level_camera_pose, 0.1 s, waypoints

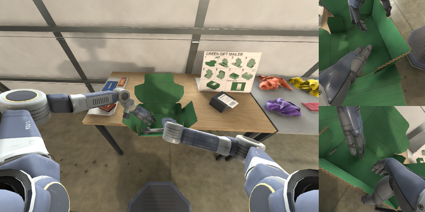R 33 578 310, 0 100 0, -2 0 100, 75, tips 15 1 124, 21 91 125, 4 91 125, -12 92 122, -28 93 108. L -130 601 378, -26 96 -12, -94 -27 -18, 29, tips 56 -104 75, 27 -143 97, 3 -153 102, -17 -145 97, -41 -124 83. Base. Head 0 49. Camera 1402, 0 75 66, 100 0 0
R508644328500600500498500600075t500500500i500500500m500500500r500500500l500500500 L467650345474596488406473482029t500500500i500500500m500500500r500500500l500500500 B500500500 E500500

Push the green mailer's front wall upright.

R508645332501599486498514599062t500503501r500499500l500501500 L466652344471595487407469481015i500499500m500512512r500499500 E504500
